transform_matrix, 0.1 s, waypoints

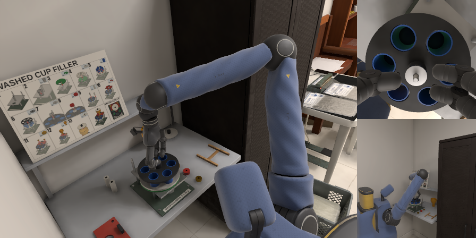R 546 -15 172, -3 3 -100, 68 -74 -5, 37, tips 0 -31 158, 15 29 160, -15 29 160. Base. Camera -143 290 838, 71 -45 -54, -58 -81 -10
matrix: 0.736 0.676 -0.031 0.546 0.677 -0.736 0.035 -0.015 0.001 -0.046 -0.999 0.172; gripper: 0.037; thumb: 0.000 -0.031 0.158; index: 0.015 0.029 0.160; middle: -0.015 0.029 0.160
base: 0.000 0.000 0.000

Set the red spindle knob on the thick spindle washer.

matrix: 0.736 0.676 -0.031 0.546 0.677 -0.735 0.039 -0.015 0.003 -0.049 -0.999 0.204
